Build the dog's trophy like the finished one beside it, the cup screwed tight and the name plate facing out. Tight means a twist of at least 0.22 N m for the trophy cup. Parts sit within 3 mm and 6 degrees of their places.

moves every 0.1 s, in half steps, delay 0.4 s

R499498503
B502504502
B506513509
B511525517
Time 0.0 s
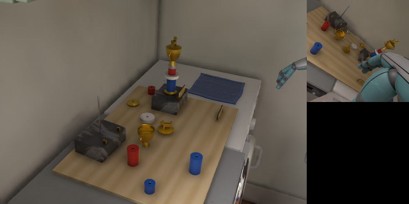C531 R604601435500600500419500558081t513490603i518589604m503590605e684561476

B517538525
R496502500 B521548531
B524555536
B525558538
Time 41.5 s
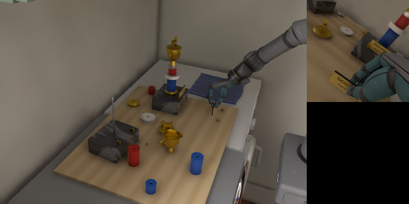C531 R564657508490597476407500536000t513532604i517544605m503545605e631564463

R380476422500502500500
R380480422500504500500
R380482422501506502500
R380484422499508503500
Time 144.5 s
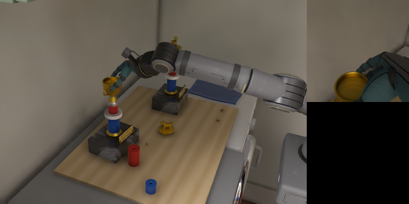C531 R478612462430571496494500600044t510502604i514580606m505537554e590597425

Rm500500503
Rm500500502
Rt501501500
hold
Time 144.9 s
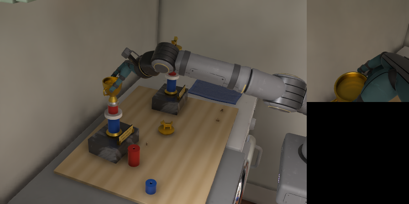C531 R478612462430571496494500600053t512494604i513581606m505537560e590597425

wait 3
R500498504
hold
R500498504
hold
hold
R501494502
R501480502e499484498
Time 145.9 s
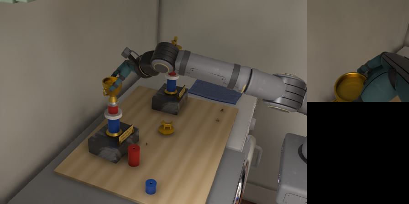C531 R478612462430571496494500600051t513495604i513581606m505537562e590597426

R501462502e499466498
R501448502e499450498
R501444502e499444498
R501452502e501450497
R502468504e501466497
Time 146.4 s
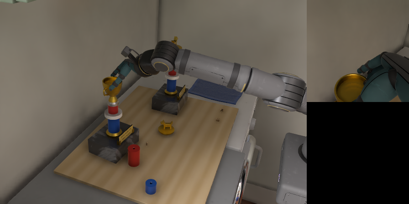C531 R478610462430571496494500600051t513495604i513581606m505537562e590595426

hold
hold
hold
hold
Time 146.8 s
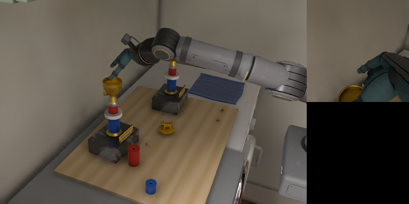C531 R478602462430571496494500600051t513495604i513581606m505537562e590587426

hold
Rt500499500i501504499m500500503
Rt500497500i503505499m499503517
Rt500496499i505507498m499517534
Rt500496499i506506498m500545538
Rt500497499m501545524
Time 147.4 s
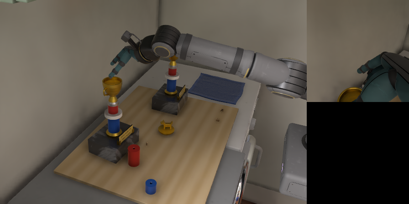C531 R478601462430571496494500600051t513495604i513581606m505537563e590587425

Ri502504499m501535508
Rm501517500
hold
hold
